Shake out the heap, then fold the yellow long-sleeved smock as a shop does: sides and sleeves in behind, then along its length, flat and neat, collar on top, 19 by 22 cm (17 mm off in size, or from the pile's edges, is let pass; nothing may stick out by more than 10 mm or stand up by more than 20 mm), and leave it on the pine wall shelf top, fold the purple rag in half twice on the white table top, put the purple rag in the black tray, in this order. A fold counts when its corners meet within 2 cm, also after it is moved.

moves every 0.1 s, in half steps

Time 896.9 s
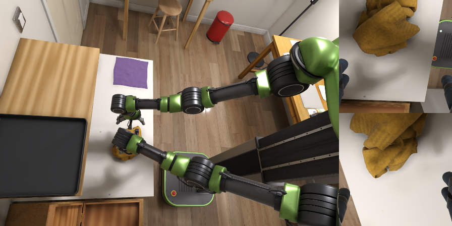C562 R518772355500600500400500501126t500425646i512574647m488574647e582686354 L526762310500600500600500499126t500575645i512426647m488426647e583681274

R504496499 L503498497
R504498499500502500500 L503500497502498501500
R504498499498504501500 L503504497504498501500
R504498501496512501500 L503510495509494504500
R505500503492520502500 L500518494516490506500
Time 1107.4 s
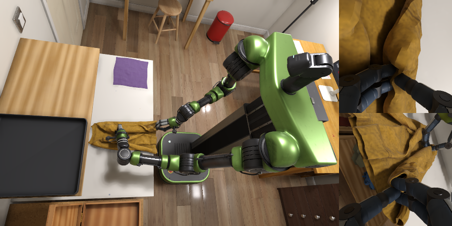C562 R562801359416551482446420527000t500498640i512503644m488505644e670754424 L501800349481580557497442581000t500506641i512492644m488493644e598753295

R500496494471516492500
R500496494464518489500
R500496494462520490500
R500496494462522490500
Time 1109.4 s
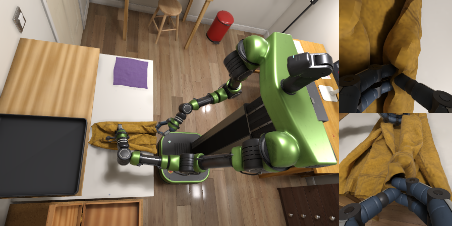C562 R562801354420554474477513596000t500498640i512503644m488504644e679752419 L501800349481580557497442581000t500506641i512492644m488493644e597753295

R503506495461522488500
R503506495461522488500t500518489
R501506496462520490500 Li500517492
R501506496469516492500 L502498501t500487493i500512495m500511495
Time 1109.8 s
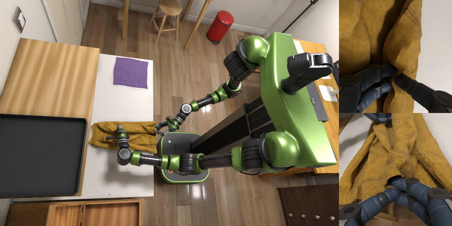C562 R562802353421554471490535593000t500498640i512503644m488504644e679751421 L501800349481580557497442581000t500506641i512492644m488493644e597753295

R501504498478512494500 Lt500500501i500501500m500499500
Rt500510494i500491495m500491495 L501496504t500510504i500493502m500492503
Rt500494502i500505500m500504500 Lt500512504i500490502m500489503
Rt500483505i500514503m500514503 L501494504t500513503i500489502m500489502
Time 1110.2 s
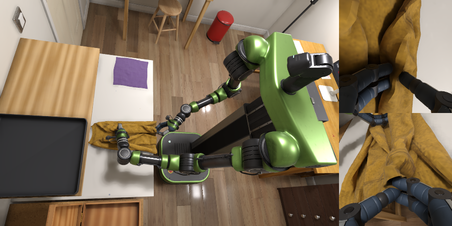C562 R562802353421553471495542590000t500496641i512506644m488506644e678752421 L501799350481580557497442581013t500515645i512486646m488485646e597753295

R504500499t500481506i500516503m500515503 Lt500507501i500494501m500494501
Rt500484504i500513502m500511502 L503496503i500497500m500497500
Rt500494501i500506501 L502496501
R504498499t500499500i500501500 L502494499
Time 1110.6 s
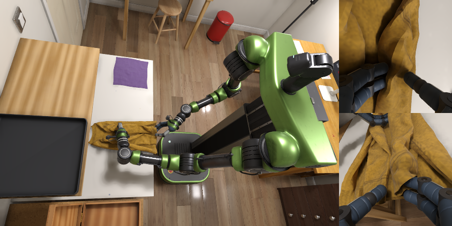C562 R562803353421553471495542590023t500479646i512520647m488519647e678751422 L501799351481580557497442581022t500520646i512481646m488481647e598753295

R504498499500502500500 L503490497
R506498500 L506482490
R509498502 L506474486
R516496504 L508468483
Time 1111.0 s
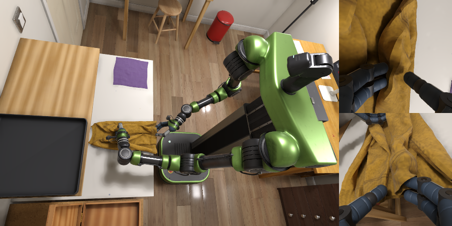C562 R563802353420553471496542590022t500480646i512519647m488519647e679751423 L502796349481580557497442581022t500520646i512481646m488481647e598753295

R522492504 L507466481
R527492507 L507466481
R529492507 L507466481
R529494508 L507466481
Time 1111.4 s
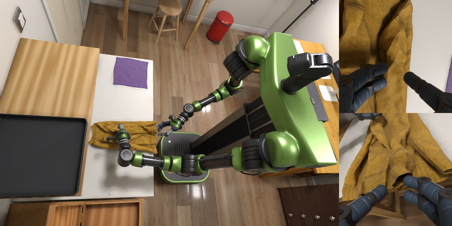C562 R567801354420553471496542590022t500480646i512519647m488519647e681749425 L503790346481580557497442581022t500520646i512481646m488481647e600754294

R527492507 L507468481
R524494506 L506474486
R518494503 L506482490
L505488495
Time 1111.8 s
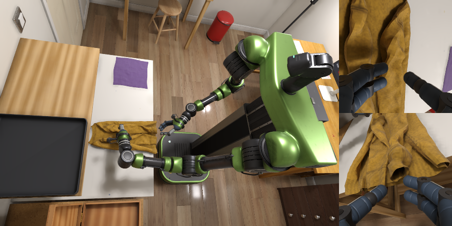C562 R571800355420553471496542590022t500480646i512519647m488519647e683747428 L504787344481580557497442581022t500520646i512481646m488481647e601754293

hold
hold
hold
R502496499499498498500t500505500i500496500m500496500 L509496493501498502500t500504500i500496500m500496500
R501494502501498496500i500495500m500495500 L518496489501494504500t500510500i500490500m500490500
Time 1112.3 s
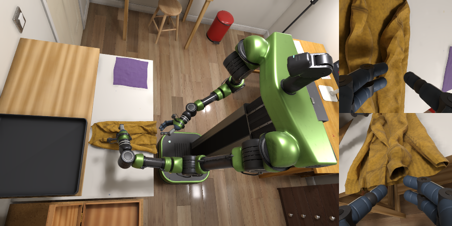C562 R571800355421553471495542590020t500481646i512519647m488518647e683747429 L504786343481580557497442581024t500521646i512480646m488480647e601755293

R499486502502496491500t500506500i500495500m500495500 L537494475502490506500
R496482507502494485500t500506500i500495500m500495500 L554492464502486508500
R493478512504492478500t500506500i500495500m500495500 L572490453503482510500
R490478515505490474500t500506500i500495500m500495500 L583492448501478512500
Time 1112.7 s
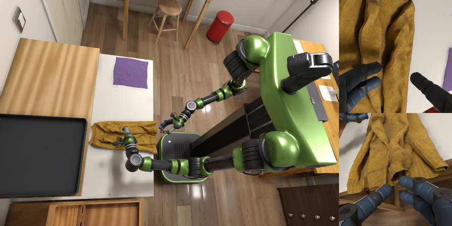C562 R570798356426559469496542591007t500488646i512513647m488512647e686747423 L511785338474579556494441580041t500530646i512472646m488471647e613759291

R488478518507490471500t500506500i500495500m500495500 L591494448502476514500
R485480521507490471500t500505500i500495500m500495500 L594496451502476514500
R483484521506490469500i500495500m500495500 L596496457502474514500
R479486522506488469500t500505498i500496499m500497499 L597498461502474514500
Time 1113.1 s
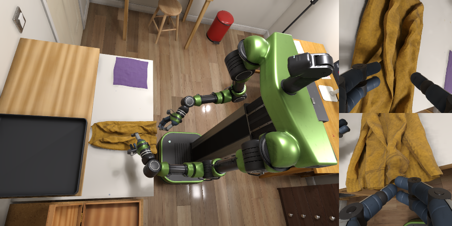C562 R568795358436570467496540592000t500494646i512508647m488507647e685750411 L524784331462576552488440579042t500530646i512471646m488471647e636763290

R476486525505488467500t500513493i500490495m500490495 L601502466502472516500
R474488526506486463500t500519489i500485493m500485493 L603504467503468518500
R470490527508486461500t500523485i500481490m500481490 L604508471503466518500
R466490528508486461500t500516491i500487494m500487494 L605512475501466518500
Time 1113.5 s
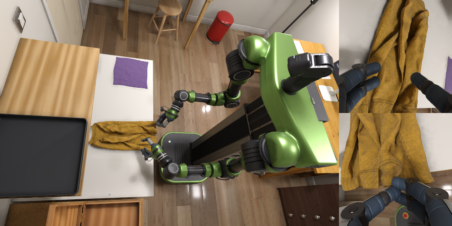C562 R564793363456583465497537593000t500499643i512503645m488503645e674756403 L542785324444570544479437575042t500530646i512471646m488471647e663761292

R464492527508486462500t500509495i500493496m500493496 L602516478501466520500
R461494523508486462500t500502499i500498499m500498499 L598520479503468520500
R462498519508486462500t500498501i500502501m500502501 L592530481503468518500
R463500515507486465500 L586542480502470516500
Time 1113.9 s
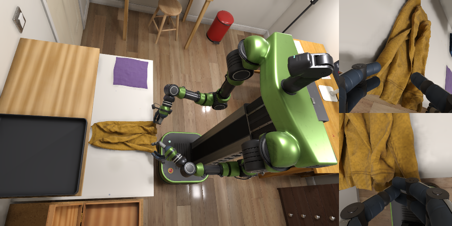C562 R558793367478592467497534594000t500498644i512504646m488504646e655762401 L558788321430563534473433569042t500530646i512471646m488471647e687751292

R465502510506488469500t500499500 L574556484502472514500
R469506507505490474500 L564562484501476512500
R476506503503492481500 L547554489500482508500
R484506502503496487500 L533542491499488504500
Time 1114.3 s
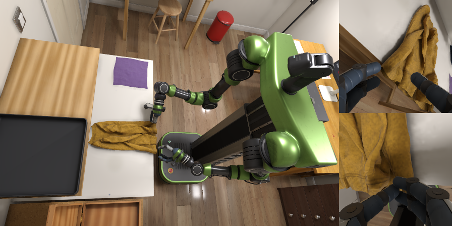C562 R553794368495595468497532595000t500497644i512505646m488505646e640763401 L569797318421557524469430564042t500530646i512471646m488471647e697744284

R492504500 L513526494499492502500
R496504501 L501516498499496502500
R500506500 L489512499
R500510500 L484510500
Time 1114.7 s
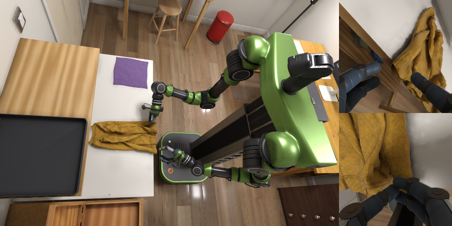C562 R552794368498595469497531595000t500497644i512505646m488505646e637763401 L570800317420556521468430564042t500530646i512471646m488471647e696744280

R502512499 L481512499
R502512499i500499499m500499499 L479512500
R502510499t500501500 L481510499
L485508500
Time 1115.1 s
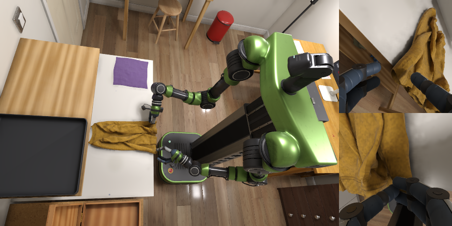C562 R552796368498595469497531595000t500497644i512505646m488505646e638763401 L566802317420556521468430564042t500530646i512471646m488471647e694746283

hold
hold
R500500500m500499500
Ri500499500
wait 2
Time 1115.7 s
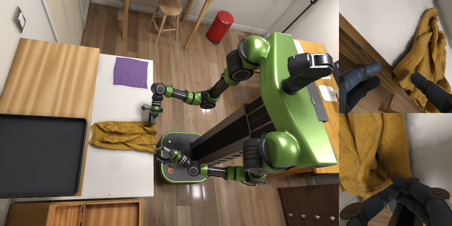C562 R552797368498595469497531595000t500497644i512505646m488505646e638763401 L565803317420556521468430564042t500530646i512471646m488471647e693747283

hold
hold
L502500501
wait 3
R502504501 L501500502t500499500m500501500
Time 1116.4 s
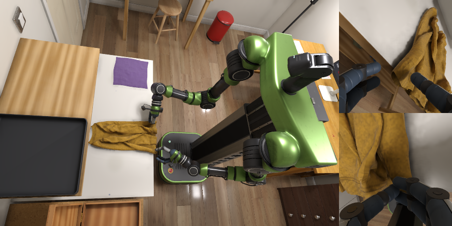C562 R552797368498595469497531595000t500497644i512505646m488505646e638763401 L565803317420556521468430564042t500530646i512471646m488471647e693747283

R502508501 L499500502t500495499i500503500m500504499
R501516502 Lt500496500m500504500
R500520500 L497500503t500493498i500505499m500505499
R500524500 L497500505t500485495i500512497m500512497
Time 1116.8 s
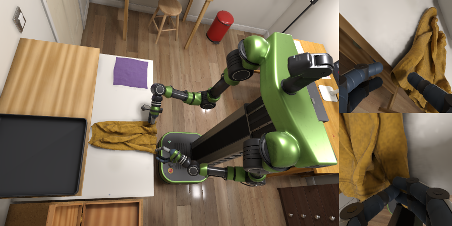C562 R552800368498595469497531595000t500497644i512505646m488505646e638763401 L565803318420556521468430564032t500524645i512475646m488476646e692747282

R500524500t500502500 L495500505t500497500i500504500m500504500
R501522502t500512495i500491496m500491496 L495500505t500497500i500503500m500503500
R501516502t500521487i500483491m500483491 L493500506t500493499i500506499m500506499
R500510500t500525483i500479488m500478488 L494500508t500501501i500499501m500500501
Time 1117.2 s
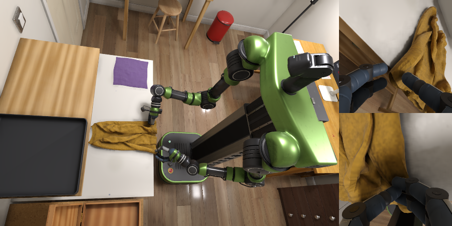C562 R552803368498595469497531595000t500501643i512503645m488503645e638763401 L564803319420556521468430564016t500516643i512482645m488483645e691748281

R501504498 L494502508t500496499i500504499m500505499
R502502493m500481489 L493502506t500503502i500500501m500499501
R503500489 L493502506t500497500i500503500m500502500
R503500487 L495500505t500501502i500500501m500500501
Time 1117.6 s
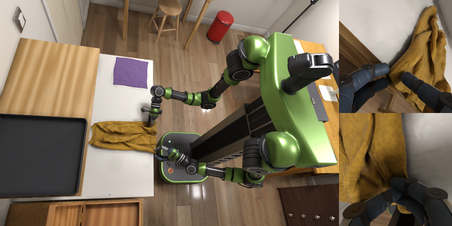C562 R552803367498595469497531595000t500502642i512502645m488501645e639763401 L562804320420556521468430564015t500516644i512483646m488484646e689749280

R502500485 L496500507t500497500i500502500m500503500
R502500485 L497500505t500489495i500509497m500510497
R502500485 L497500505t500497501i500503501m500504501
R502498485t500520486 Li500502501
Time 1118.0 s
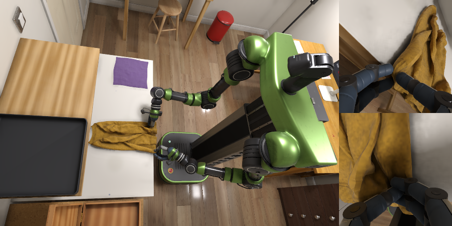C562 R552804365498595469497531595000t500502642i512502645m488501645e639763401 L562804321420556521468430564005t500510644i512488645m488489646e688749279

R505498486 L499500502t500501501i500500501m500500501
R505498486 Lt500486493i500512495m500512495
R503500487 Lt500476486i500520491m500520490
R502500485 Lt500477486i500520491m500520490
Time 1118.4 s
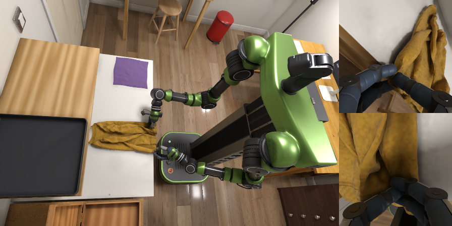C562 R552803362498595469497531595000t500502642i512502645m488501645e639763401 L562804321420556521468430564000t500504641i512493644m488495644e688749278

R502500485
R502500485 Lt500481489
R502498485
R502498485
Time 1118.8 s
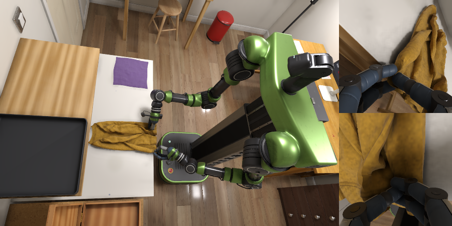C562 R553804360498595469497531595000t500502642i512502645m488501645e639763401 L562804321420556521468430564000t500504641i512494644m488496644e688750278

R503498487
R503500489 Lm500516492
hold
R503500495
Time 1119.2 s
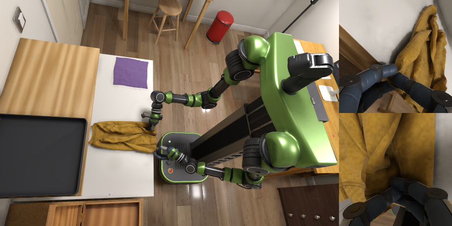C562 R553804358498595469497531595000t500502642i512502645m488501645e639763401 L562804321420556521468430564000t500504641i512494644m488496644e688750278

Li500517492
hold
Lt500481488
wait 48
R500498500 L502498499496502501500
R500496500 L502498499492504502500
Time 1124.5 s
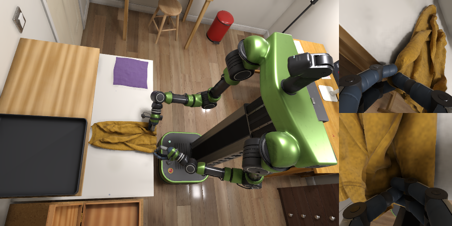C562 R553804358498595469497531595000t500502642i512502645m488501645e639763401 L562804321420556521468430564000t500504641i512494644m488496644e688749279

R501492502 L502496499485510504500
R502488501 L503494497479514506500
R502484501 L503494495471518508500
R501482502 L505494496465522510500
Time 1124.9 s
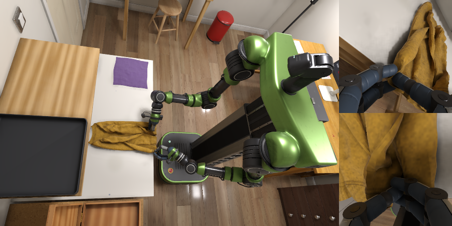C562 R553802358498595469497531595000t500502642i512502645m488501645e639763401 L562803321419555520475437573000t500504641i512494644m488496644e689749281

R501480502 L505494496461524511500
R501480502 L505494496460526511500
R501480504 L505496496459526509500
R501482504 L506496498461524509500
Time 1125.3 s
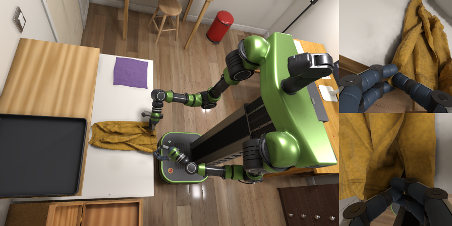C562 R553799358498595469497531595000t500502642i512502645m488501645e639763401 L562802320419555519490454588000t500504641i512494644m488496644e690749286

R501482504 L504496499461524509500
R501484504 L504494499461524509500
R499484504 L502494499459524509500
R500484506 L502494501459524509500
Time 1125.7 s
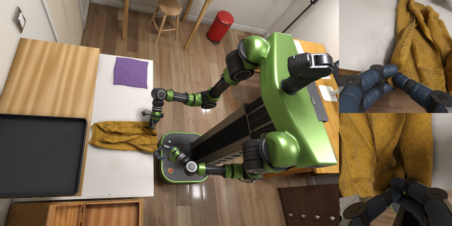C562 R553796359498595469497531595000t500502642i512502645m488501645e638763401 L563802320418555518504475597000t500504641i512495644m488496644e690749288

R498484509 L503492503459524509500
R498484509t500515491i500486493m500486493 L504492505459524509500
R496484509t500509493i500490495m500491495 L504492507459524509500
R497486511t500504497i500495498m500495498 L502492508459524509500
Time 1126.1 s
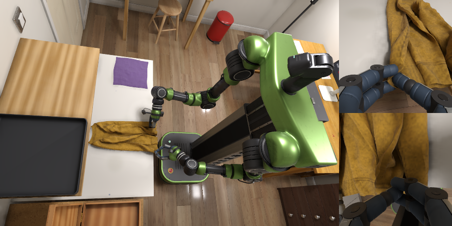C562 R552794360498595469497531595000t500502642i512502645m488502645e637763401 L563801321418554516519499598000t500504641i512495644m488496644e689750286

R495486512t500499500i500499500m500500499 L503492510461524509500
R495486512t500496502i500503501m500503501 L503494510461524509500
R495486512t500496501m500503501 L503494510459524509500
R495486512 L503496510459524509500
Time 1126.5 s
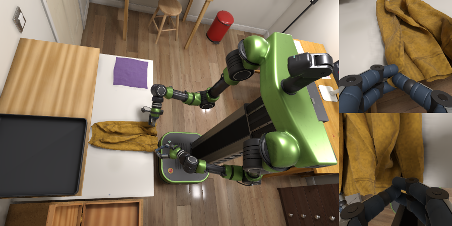C562 R551791362498595469497531595000t500499643i512504646m488504646e636763401 L563800322417554515531522592000t500504641i512495644m488496644e688750282

R495488512m500502501 L501496510459524509500
R493488512t500497501i500502501 L501496510459524509500
R492490510 L501498510458524507500
R492490510 L503500510458524507500
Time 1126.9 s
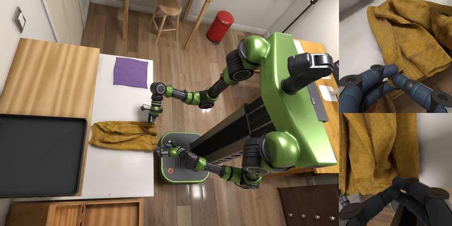C562 R550790364498595469497531595000t500498642i512504646m488504646e634763401 L563799324416553514542544579000t500503641i512495644m488496644e685751278

R492490508t500497501 L501500512458524507500
R490490509m500503501 L501500512459524509500
R488490510 L502502514459522509500
R488492510 L504504513459522509500
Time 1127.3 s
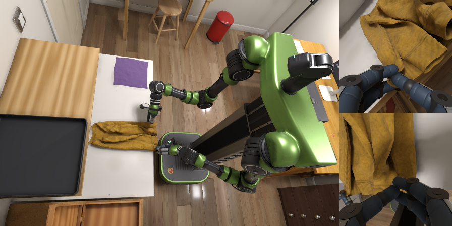C562 R548788366498595469497531595000t500496643i512505646m488506646e632763401 L563800326416552513549563560000t500503641i512495644m488496644e681753273

R486492510i500501500m500501500 L502504516458522507500
R486492510 L502504514458524507500
R484492511t500509495i500492496m500491496 L502506516458524507500t500481489
R484492509t500519488i500484491m500483491 L502506516460524507500
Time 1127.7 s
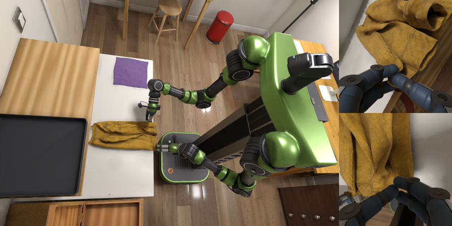C562 R546787367498595469497531595000t500496643i512505646m488505646e629763401 L563801328415551512552577537000t500503641i512495644m488497644e675754269

R486494508t500521486i500482490m500481490 L502506516463522508500
R488494508t500513492i500488494m500488494 L501506512467518507500m500516491
R491496505t500505497i500495497m500494497 L503506510474514505500t500481488i500517491
R493496504t500499501i500499500m500499500 L502504508482510503500
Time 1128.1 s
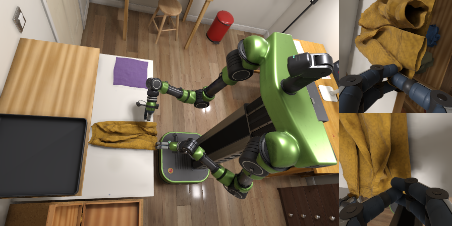C562 R543786369498595469497531595000t500501640i512503644m488502644e627763401 L563802330414550512552584515000t500503641i512495644m488496644e670756268

Rt500494503i500504502m500504502
L502500501494502502500
Ri500503501
hold
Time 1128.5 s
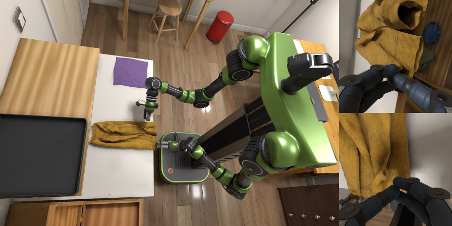C562 R542786369498595469497531595000t500497642i512506646m488505646e626762401 L563802331414550512551585510000t500503641i512495644m488496644e668756267

hold
Rt500504498i500495498m500496498
Rt500515491i500486493m500487493
R503498495t500524484i500479488m500480488
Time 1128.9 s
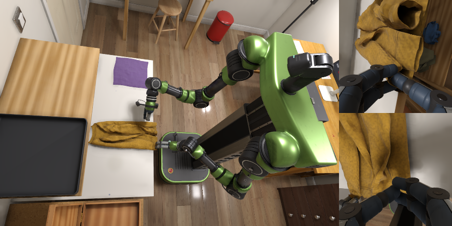C562 R542786369498595469497531595000t500499640i512503645m488503645e626762401 L563802331414550511551585510000t500503641i512495644m488496644e668756267

R506498490502500501500t500517489i500485492m500485492
R511498478506500500500t500508496i500492496m500492496
R515500471509500502500t500501500i500497500m500497500
R517500464511500501500t500495503i500502502m500502502
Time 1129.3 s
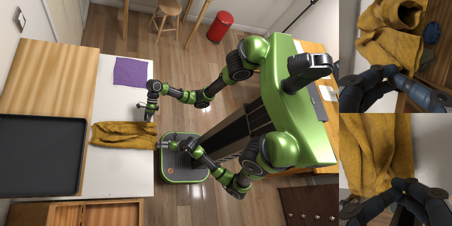C562 R544786365497596472497528596000t500500640i512503645m488503645e627763401 L563802331414550511551585510000t500503641i512495644m488496644e668756267

R517502462511500503500t500493503i500504502m500504502
R516502460511500503500
R517502462511500503500
R517504462511500501500
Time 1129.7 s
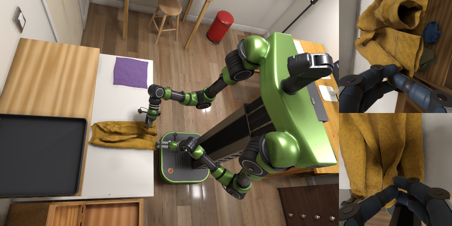C562 R546787359496598479497521598000t500495642i512506646m488506646e629763400 L563802331414550511551585510000t500503641i512495644m488496644e668756267

R517504464511500501500t500504499i500497499m500497499
R515504465511500501500t500515492i500487494m500487494
R515504463509500504500t500524485i500480488m500479488
R515506463509500502500t500521487i500482490m500482490
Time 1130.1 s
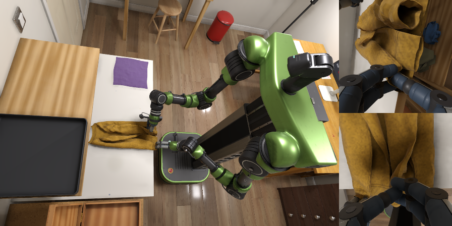C562 R548788353495599485496515599000t500502639i512502644m488502644e630763399 L563802331414550511551585510000t500503641i512495644m488496644e668756267

R516508460507500502500t500512493i500489494m500489494
R516512460507500502500t500505498i500495498m500495498
R516516460507500502500t500499501i500500501m500499500
R515520463507500502500t500493503i500504502m500504502
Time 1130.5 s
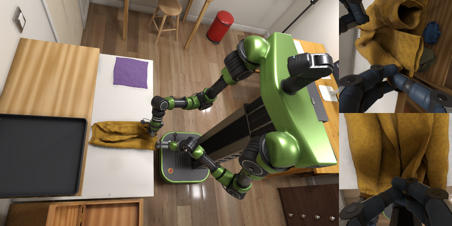C562 R551790347494599489496510599000t500500641i512504646m488503646e630763398 L563802331414550511551585510000t500503641i512495644m488496644e668756267

R514522467506500500500
R512524476504500501500m500503501
R509526487504500501500
R507532496
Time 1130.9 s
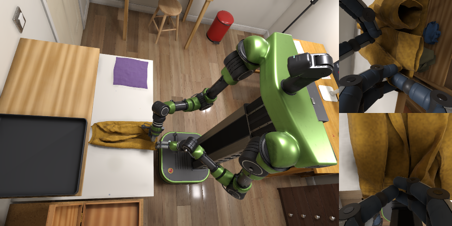C562 R552794343494600492496507600000t500495642i512506646m488506647e631763398 L563802331414550511551585510000t500503641i512495644m488496644e668756267

R505534505t500499501
R506532513t500510496i500492496m500492496
R504524522t500520489i500483491m500483491
R502516531t500524484i500480488m500479488
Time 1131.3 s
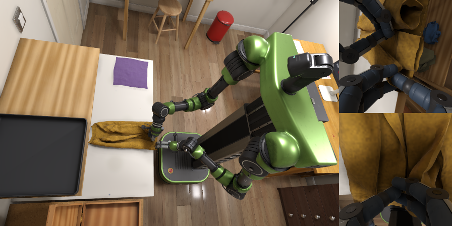C562 R552799345494600493496507600000t500501641i512503645m488503645e633763399 L563802331414550511551585510000t500503641i512495644m488496644e668756267

R501510535i500481489
R501508539t500519488
R501508541i500483491
R501508541t500519489
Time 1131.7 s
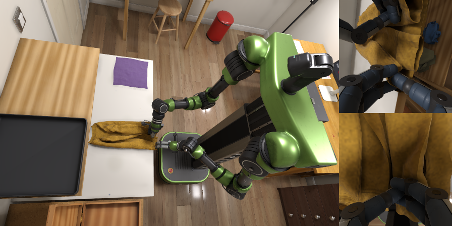C562 R552801352494600493496507600000t500503640i512502644m488502644e635763400 L563802331414550511551585510000t500503641i512495644m488496644e668756267

R501506541
R501504539i500482490m500482490
R502504537t500519488
R502504531
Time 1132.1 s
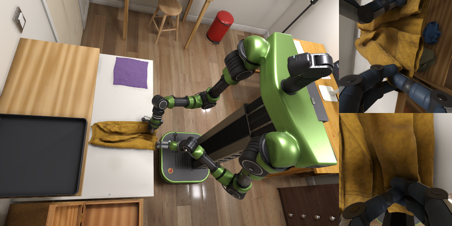C562 R552802358494600492496507600000t500504640i512502644m488502644e637763401 L563802331414550511551585510000t500503641i512495644m488496644e668756267

R502502522
R502494514
R500486508
R497470505
